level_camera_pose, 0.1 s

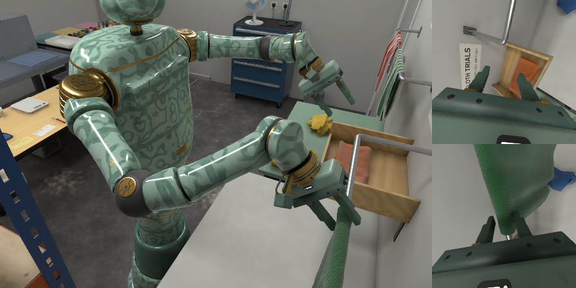R 252 458 391, 64 70 -31, -63 71 30, 40. L 360 408 768, 64 70 -31, -63 71 31, 60. Base. Camera 1831, 1 58 81, 100 -1 0
R563614348564570469437571530040 L590602442564570469437571531060 B500500500

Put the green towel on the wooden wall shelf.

R563615347564570469437571530037
